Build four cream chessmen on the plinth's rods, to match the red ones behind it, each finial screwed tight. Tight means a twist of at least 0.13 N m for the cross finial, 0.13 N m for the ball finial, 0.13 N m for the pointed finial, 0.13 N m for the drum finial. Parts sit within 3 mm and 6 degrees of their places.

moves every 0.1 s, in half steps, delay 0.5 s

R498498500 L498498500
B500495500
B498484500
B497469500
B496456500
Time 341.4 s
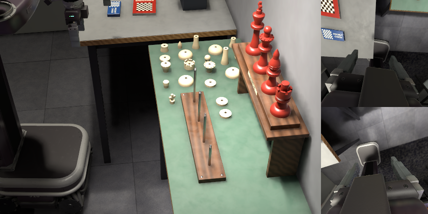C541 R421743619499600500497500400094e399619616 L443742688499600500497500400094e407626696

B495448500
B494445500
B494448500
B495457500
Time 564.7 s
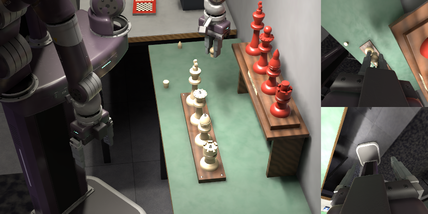C541 R449743478499600500436500423094e430619490 L538741588500600501582500443022e500624586

L472514425498416501500
L478538442498428501500
L484556459497444500500
L490558477497468500500
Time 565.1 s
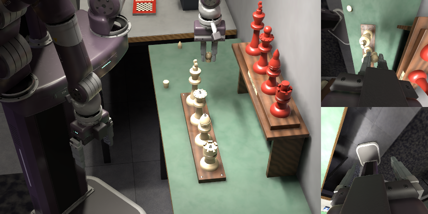C541 R449743478499600500436500423094e430619490 L532735572501600501600499504022e494619578

L494546489
L496526498
hold
hold
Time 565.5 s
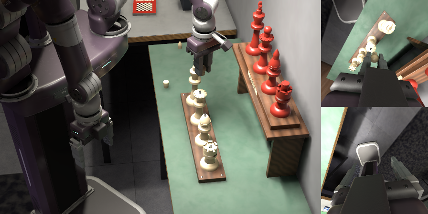C541 R449743478499600500436500423094e430619490 L527738557500600501580500560022e493621570

L497498500
hold
L500502500
L501504502
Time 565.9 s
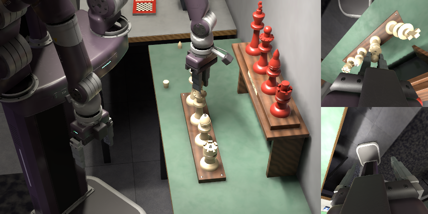C541 R449743478499600500436500423094e430619490 L526748554499600500571500570022e499627566

L500504503
L498504501
L498502501
L498500501
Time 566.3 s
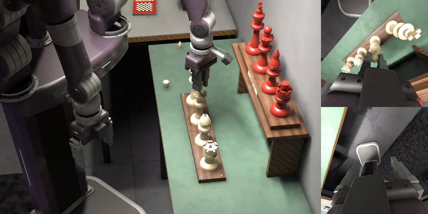C541 R449743478499600500436500423094e430619490 L525748554500600500571500570022e499627566

L498500501
hold
hold
hold
